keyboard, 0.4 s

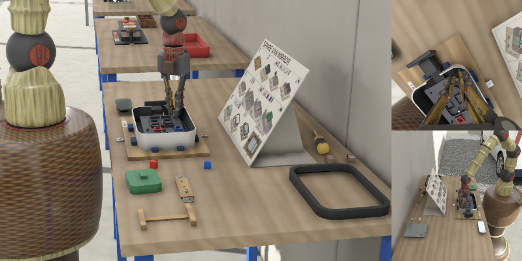R -64 599 1893, 0 100 0, 95 0 -32, 12. Base. Camera 658, 0 33 94, 100 -1 0

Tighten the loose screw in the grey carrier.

> a2 r1 q18 x1
